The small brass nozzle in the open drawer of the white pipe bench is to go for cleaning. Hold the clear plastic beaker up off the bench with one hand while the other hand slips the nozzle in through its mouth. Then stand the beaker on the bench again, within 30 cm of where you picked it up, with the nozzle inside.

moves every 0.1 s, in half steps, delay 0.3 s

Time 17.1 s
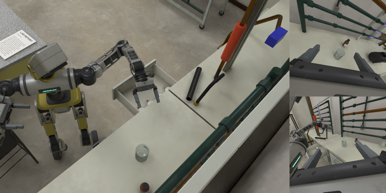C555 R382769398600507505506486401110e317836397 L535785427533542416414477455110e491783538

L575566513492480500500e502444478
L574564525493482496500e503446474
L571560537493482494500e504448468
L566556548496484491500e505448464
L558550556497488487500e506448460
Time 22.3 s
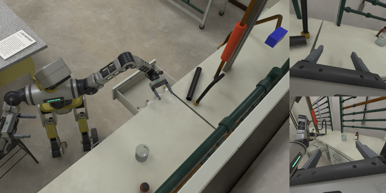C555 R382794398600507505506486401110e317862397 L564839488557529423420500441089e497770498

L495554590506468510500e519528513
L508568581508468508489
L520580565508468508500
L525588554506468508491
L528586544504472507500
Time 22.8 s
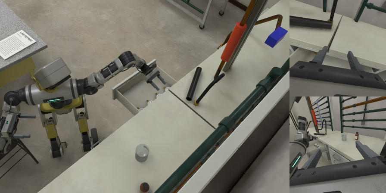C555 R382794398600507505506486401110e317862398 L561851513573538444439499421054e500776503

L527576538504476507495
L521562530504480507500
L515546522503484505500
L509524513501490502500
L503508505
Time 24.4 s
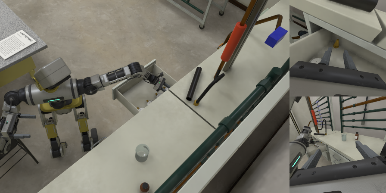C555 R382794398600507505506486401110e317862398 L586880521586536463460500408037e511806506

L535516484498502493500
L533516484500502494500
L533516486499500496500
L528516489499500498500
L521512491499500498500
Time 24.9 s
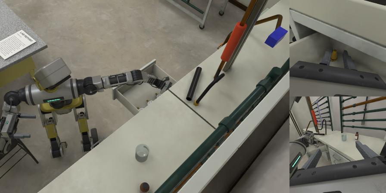C555 R382794398600507505506486401110e317862398 L598884517587528460458500409034e513819504

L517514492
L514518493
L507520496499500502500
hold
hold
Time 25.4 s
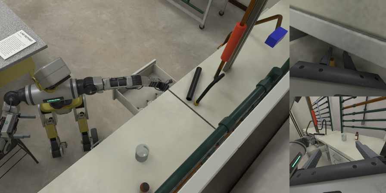C555 R381794398600507505506486401110e317862398 L605886514588525459457501410034e513828502

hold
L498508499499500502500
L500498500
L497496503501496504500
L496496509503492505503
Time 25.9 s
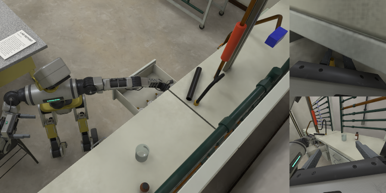C555 R381794398600507505506486401110e317862398 L606886514588524459457502410034e512828502

L495498511502490507500
L493502513502490509505
L493502513502488509500
L493504513502488509507
L495504511502490509500
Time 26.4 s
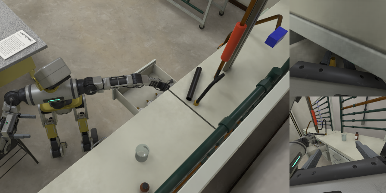C555 R382794398600507505506486401110e317862397 L605886516589529465464501407034e513821503

L496506509502490509500
L496510507502490507500
L499514504502492507500
L499520502500492506500
L499522502501494504495
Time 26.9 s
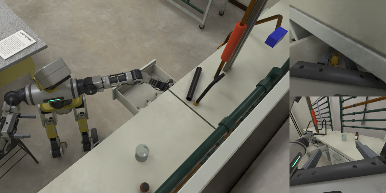C555 R382794398600507505506486401110e317862398 L603887518590537475473501404041e513815504

L499524502501496502500
L502520501
L500510500
hold
hold
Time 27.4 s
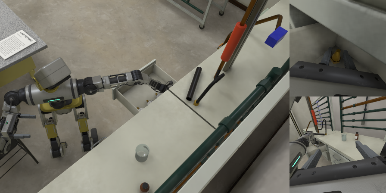C555 R382794398600507505506486401110e317862398 L603892519589540480478501403036e513817504

L500500500500500500495
hold
L500502500500500500495
L500502500500500500495
L502502501500500500495
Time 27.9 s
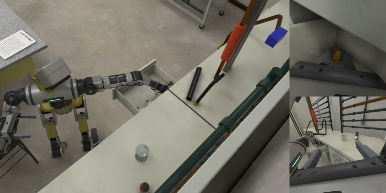C555 R382794398600507505506486401110e317862398 L603893519589540480478501402031e513818503

L502500501500500500495
L500500500
hold
L500500500500500500495
hold
hold
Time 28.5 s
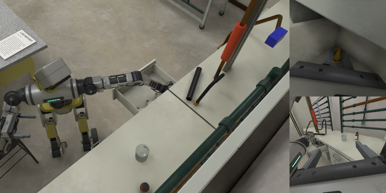C555 R382794398600507505506486401110e317862398 L603894519589540480478501402024e513819503

R506502500 L489484503
R515504500500500500497 L478468507
R518504501 L469458508
R523506500500500500496 L457462514e493444504
R527506499 L445462521
R530508497500500500497 L433460526
R533508498 L425458528
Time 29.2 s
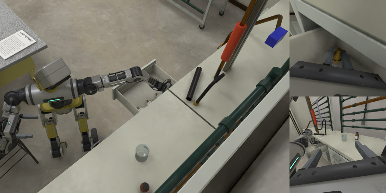C555 R385795398600507505506486401104e318862397 L598887521589540480478501402024e512810505

R537510499500500500497 L420460521495504503500
R542510498 L418466497490510508500
R544510499500502500496 L418470473483516510500
R546510498 L423474453479522511500
R546512498498500499496 L428480444476524514500
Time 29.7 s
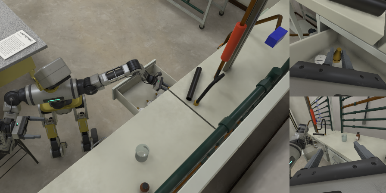C555 R394797397600507505506486401098e322863397 L578876526588541477476498403024e508795506

R546512498e532508504 L430482443476524514500
R546512498500500500496e532508504 L430480443476524514500
R546512498e530506504 L431480441476526514500
R547512496500502500497 L429478440476526514500
R547512496 L428478442476524514500
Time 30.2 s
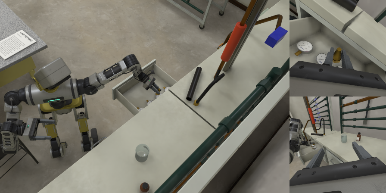C555 R409801397600507505506485401086e331865398 L556869511575543450458473413024e503782506

R547512496499500498495 L428478442476524514500
R545512495 L426480442475526516500
R545512493500500500496 L426478442476526514500
R545512493500500500500 L428476442476524514500
R546512491499500498495 L428476442476524514500
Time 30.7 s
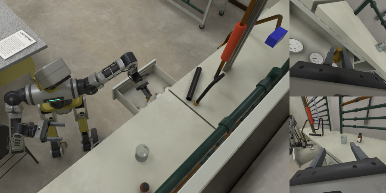C555 R421804395600506504505485401078e338866399 L537863495555538426446449433024e500777505

R546514491 L432474437476526514500
R546516491499500498495 L436470430477526517500
R546514491 L444466419479524517500
R544514489499500498496 L450460413479522517500
R544512491497500497500 L456458408481520518500
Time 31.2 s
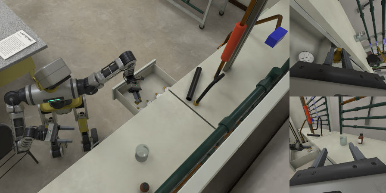C555 R434808393600505505505484401064e344867401 L518856478532526409442429460024e498774504

R542514490496500499496e527502509 L458460406481520518500
R539512492498500499500 L458458406481520518500
R539512494501500498497 L460458409481520518500
R533510492499500498500 L460458409481520516500
R531508493 L460458409481520516500
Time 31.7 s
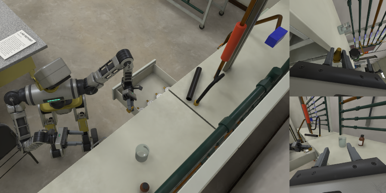C555 R445811391600504505505481402056e350867402 L507846456512513402448416482024e495768500

R526508494 L460456409481520518500
R524508496500500500496 L462456409481520518500
R519506497 L462456409481520518500
R516504496499500498500 L462456409481520518500
R509502498 L461458411481520518500e534538496
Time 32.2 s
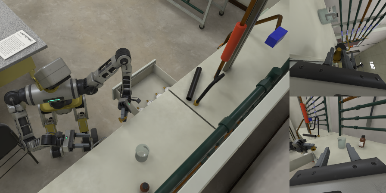C555 R454814389600503505505481402049e355867404 L494834429490495401463407509024e493766500

R502502501500500500500 L463458410481520518500e542550490
R500500500 L463458410481520518500e548564490
L463458412481518516500e551578488
L467460419483516516500e549586486
L473464429486516515500
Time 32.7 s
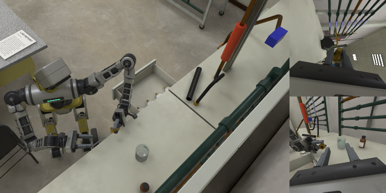C555 R456814388600502505505480402049e357867404 L483822404473474407483406531024e503778498

L480472443489512512500
L486480457492508508500
L495488478495504505500
hold
L502500499
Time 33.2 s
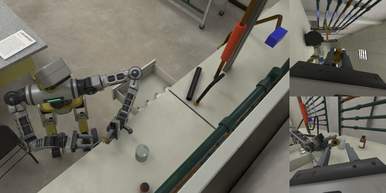C555 R456814388600502505505480402049e357867404 L475814388465461415497410543024e512798495

hold
R502502501
R516500502500502500500
R532500504499504498497
R542500505499504496500
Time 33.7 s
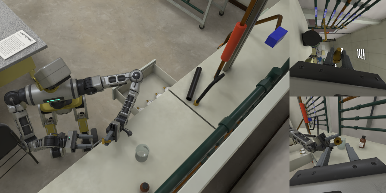C555 R456814388600502505505480402049e357867404 L475813386465459416499410544024e514805495

R545502503499504496500
R541500502
R535498501500502500497e519486499
R527498501500502500500e509484490
R520498501e503486488
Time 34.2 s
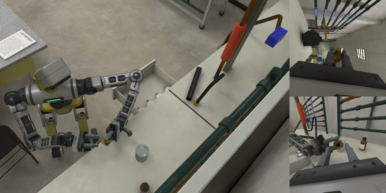C555 R467815389600499502502479402046e363865406 L475813386465459416499410544024e514806495

R513502499
hold
hold
R500500500500500500495
hold
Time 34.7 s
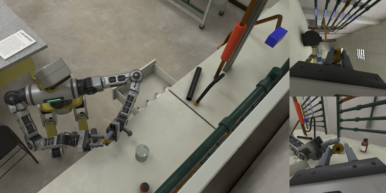C555 R472814389600499501501479402043e365862404 L475813386465459416499410544024e514806495

R500500500500500500495
hold
R502500501500500500495
hold
R500500500500500500495
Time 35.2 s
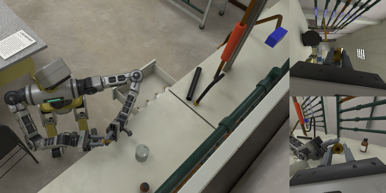C555 R472814389600499501501479402034e365862404 L475813386465459416499410544024e514805495

hold
hold
L500500500500500500522
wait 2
R500498500500500500505
L501502502
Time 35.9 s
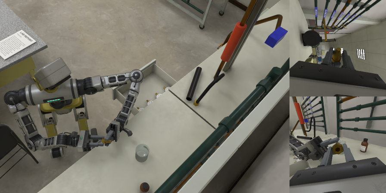C555 R472815389600500501501479402032e365862404 L475813386465459416499410544044e514805495

L507508514
L513516530
L521522545502500494503
L529524549504498486506
L529520539506498479500
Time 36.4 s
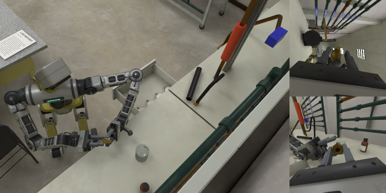C555 R472814389600500501501479402032e365862404 L476815389465459416499410544046e513800495

L528516526508498471504
L530516518510498468500
L531514516510498468504
L531512516509498467500
L531514516509498465504e473458491
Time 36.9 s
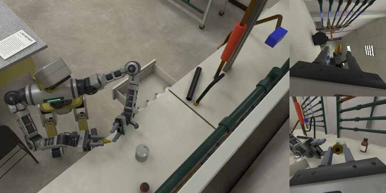C555 R472814389600500501501479402032e365862404 L484820399459473413479410538056e506783496

L529514516511498466500
L529514516510498468504
L531514516509498467500
L533516517509498467504
L531514514510498468500
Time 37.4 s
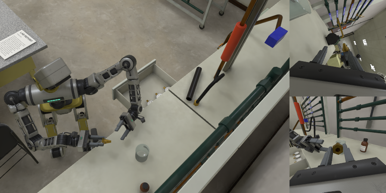C555 R472815389600500501501479402032e365862404 L492823403456492411453417530068e500773495

L532514512509496467504e484484504
L533518507504492468500e493494511
L535520499500488469504
L534520494500486469500
R500500500 L534520494498484468504
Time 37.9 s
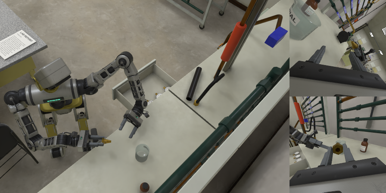C555 R472814389600500501501479402032e365862404 L501828407459513410429434523076e495767495

L534520494497484470500
L535520493497486470504
L535520493498486468500
L534520494498484468504
L534520494497484470500
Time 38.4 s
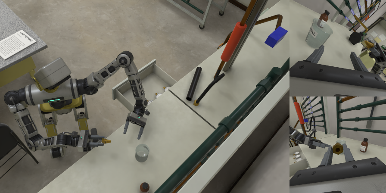C555 R472814389600500501501479402032e365862404 L511834405478521405409460512088e496769498

L534516494495486470503
L531516493497486472500
L528514495498488475500
L521512497499490479500
L519508499498492483500
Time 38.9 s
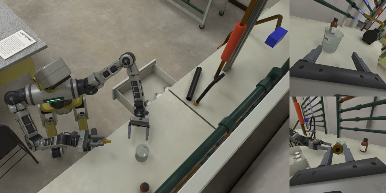C555 R472814389600500501501479402032e365862404 L520838404496522402401485500095e499774502

L509504498
L504502499501498498503
L500500500
L498500499500500500500
hold
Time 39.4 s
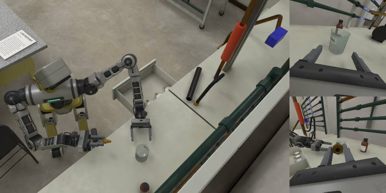C555 R472814389600500501501479402032e365862404 L524841403506520402400500494095e501779504

L500500500
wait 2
L501502482500500500497
L501504463
L503508447
L503508439500500500497e529544476
L503508441
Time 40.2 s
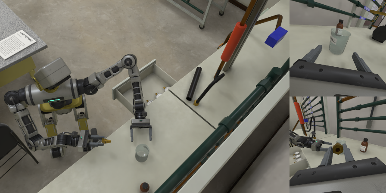C555 R472814389600500501501479402032e365862404 L524841400506520402400500493095e503782503

L503506447501500498497
L504504452
L503504455500500500497
L503502464
L501502471
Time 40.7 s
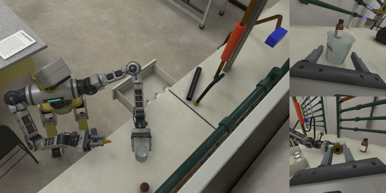C555 R472814389600500501501479402032e365862404 L525843385506520402400500494089e511795498

L500500484
hold
hold
L500500500500500500497
hold
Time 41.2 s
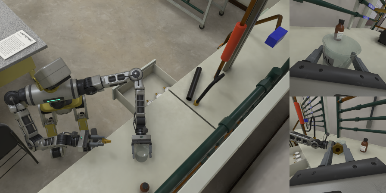C555 R472814389600500501501479402032e365862404 L526844377506521402400500494086e513804496

L500500500500500500497
L500500500500500500497
L500500500500500500497
L500500500500500500497
L500500500500500500497
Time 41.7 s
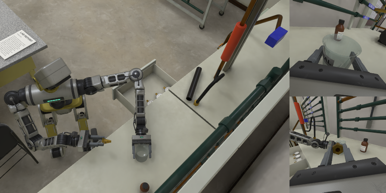C555 R472814389600500501501479402032e365862404 L526843377506521402400500494080e513804496

L500500500500500500497
L500500500500500500497
hold
L500500500500500500497
hold
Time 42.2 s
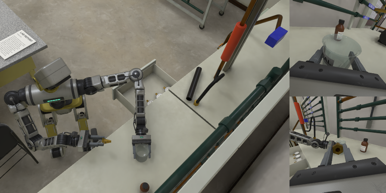C555 R472814389600500501501479402032e365862404 L526843377506521402400500494074e513804496

hold
R498496499501500504500 L500480500
R497492497503502513500 L496460501
R491486494503506519500e499462471 L475448502499506496500
R490482491504508524500e494448461 L452448502499514489500e488458507
R490480489506508526500e500440461 L427460502498522483500e488462507
R488480489507508531500e510436468 L410476505499528481500
R487480488506508533500 L403486506499530481500
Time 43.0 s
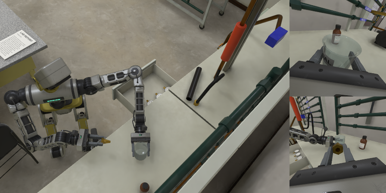C555 R471812388599513498500482402032e365855399 L521834377502520402400504498074e511796498

R486476490506508533500 L400486505499530479500
R486478492506510533500 L396488504500528477500
R483478495506510533500e508418484 L396488504498526477500e506514502
R479482501504508532500e498418483 L398488504496524476500e504504493
R474486504502508532500e499426489 L400488503496522476500e489458472
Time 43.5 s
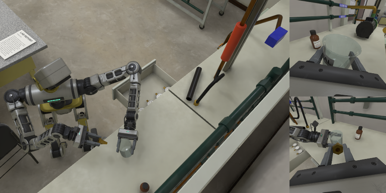C555 R467806385590542492497488401032e368836392 L494829379481521404406523524074e509790498

R469490508500508531500 L405492500496518476500e472424456
R468488512500508533500e504434501 L413492500495516478500e465422452
R467488514500508533500e499426502 L430494500496514483500e467438458
R465488514502508533500e495422505 L446494500497512487500
R468488512502508532500e496428509 L467496500498508493500
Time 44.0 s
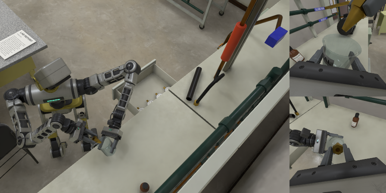C555 R461803386575565487493488401032e369820389 L471826379469523408418542538074e506783493

R472488511501506527500e497436512 L487498501
R479492511501506521500e497450512 L499500502500500500500
R482494506500504516500e497466510
R489494503499502510500e500476508 L500500500
hold
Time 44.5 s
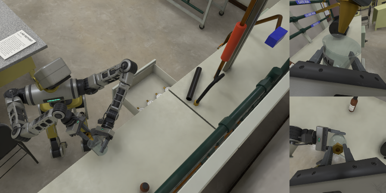C555 R452800390551585483489487401032e368798392 L461825379464524410424549543074e501772486

hold
R500500500
hold
R506512500
R513526497e495502497
R518538494e495506495
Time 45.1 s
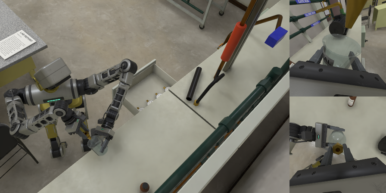C555 R450799390546587482489486402032e368795393 L461825379464524410424549543074e500772486

R520540493
R523544491
R525544492
R523542491
R522542493
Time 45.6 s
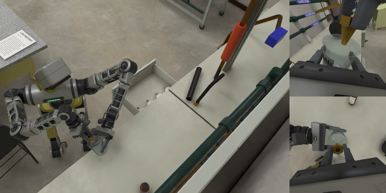C555 R455809389546587482489486402032e368799392 L461825379464524410424549543074e500772486

R518534494
R514526495500500500510
R509514496500500500505
hold
hold
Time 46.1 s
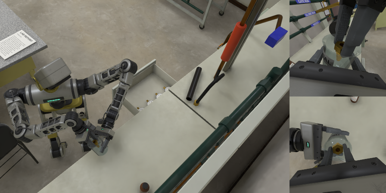C555 R461819387546587482489486402043e371804392 L461825379464524410424549543074e500772486

hold
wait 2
R489480503
R477462509
R468450512
R459448514500500500520 L502498499
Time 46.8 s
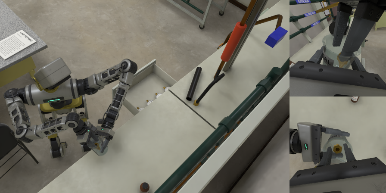C555 R461819387546587482489486402037e371803392 L461825379464524410424549543074e500772486

R441462520 L516496496501496504500
R426480522500500500540 L533494494502494509500
R424498522500500500534 L552492491501490513500
R433508520502500501522 L569492487502486515500
R446508517 L583490484503484519500
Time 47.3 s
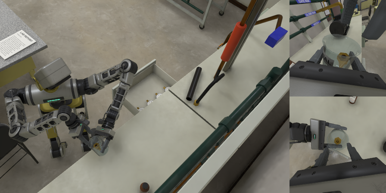C555 R449808391547587482489486402072e362799388 L463825379465524409423547542074e503775488

R462508513 L594488481504482524500
R481504508 L598488482504482524500e537636526
R493502502 L596488481506484524500e522616510
Re496494501 L589488482506488526500e513576497
L586488485504490526500e504526493
